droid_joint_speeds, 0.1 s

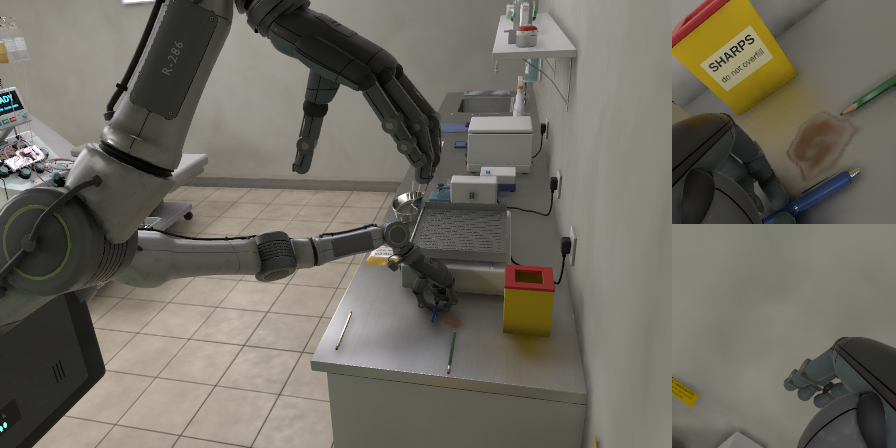R joints 121 9 35 14 -115 25, 709 23 1567, 0 0 -100, 100 0 0, 114, tips 18 -13 147, 25 124 148, 5 125 149, -15 125 145, -33 123 122. L joints 39 57 35 65 -60 -35, 698 775 906, 0 0 -100, -100 -4 0, 0, tips 21 -44 127, 22 -66 129, 7 -52 85, -12 -48 76, -25 -47 68. Torso joints 759. Camera 854 -536 1747, -28 87 -40, 96 27 -7

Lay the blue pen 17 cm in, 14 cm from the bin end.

[-0.01, 0.00, 0.02, 0.00, -0.01, 0.00, 0.00, 0.000, 0.000, 0.000, 0.000, 0.000, 0.000, 0.000, 0.000, 0.000, 0.000, 0.000, 0.000, 0.000, 0.000, 0.000, -0.02, 0.04, 0.11, -0.01, -0.06, 0.09, 1.00, 0.000, 0.000, 0.000, 0.002, 0.016, 0.002, 0.000, -0.001, -0.017, 0.001, 0.001, -0.016, -0.002, -0.011, -0.016, 0.000]
